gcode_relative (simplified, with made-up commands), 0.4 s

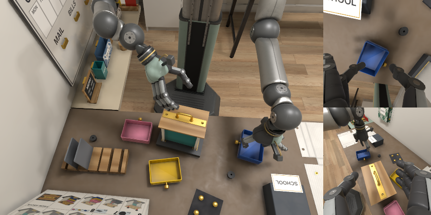R 552 -2 1101, 33 71 -63, 93 -37 6, 89, tips 0 -54 145, 23 53 147, 0 53 147, -23 53 146. L 585 308 899, -1 0 -100, 25 -97 0, 56, tips 0 38 145, 23 -100 131, 0 -36 146, -23 -101 130. Base. Camera 929 43 1661, -49 -14 -86, -22 97 -3

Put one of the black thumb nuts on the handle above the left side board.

T1 G91 G1 X0.6 Y1.2 Z-0.3 A-0.1 B0.1 C0.0 S90.1
T2 G91 G1 X0.6 Y1.0 Z-0.7 A-0.1 B0.1 C0.0 S55.7
M100 (base) 64.6 27.8 -8.3
